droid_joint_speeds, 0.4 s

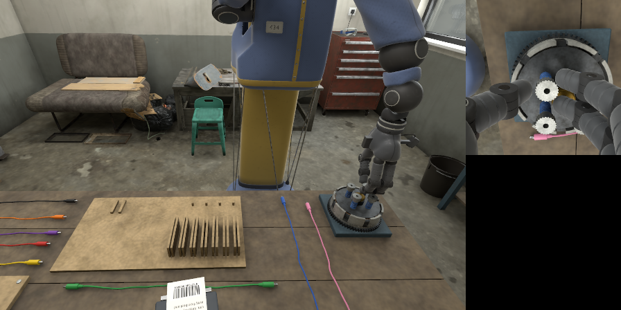R joints 125 -17 -145 99 -21 23 -152, 685 196 117, 1 1 -100, 100 -7 1, 22, tips 0 -23 177, 15 21 178, -15 21 178. Torso joints 732. Base. Camera 1228 -190 579, -82 -1 -57, -2 100 1

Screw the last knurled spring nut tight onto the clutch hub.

[-0.06, 0.08, 0.10, -0.01, -0.17, -0.02, 0.09, 0.92, 0.000, 0.012, 0.000, 0.000, -0.011, 0.000, 0.000, -0.013, 0.000, -0.001, 0.000, 0.000, 0.000]
